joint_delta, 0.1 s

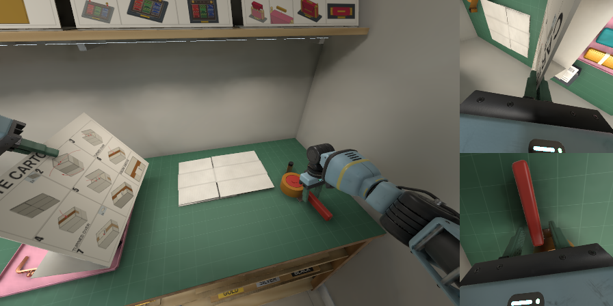R joints 76 31 -64 48 64 -91 -5, 562 -373 34, -17 -6 -98, -30 95 0, 50. L joints 112 77 -86 88 113 -71 19, 519 456 340, 42 -43 -80, -7 86 -50, 3. Torso joints 489. Base. Camera 137 -5 625, 78 -4 -62, -6 -100 0

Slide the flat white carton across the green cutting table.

R517526515564508455527524 L500501501500503500499497 B500500500
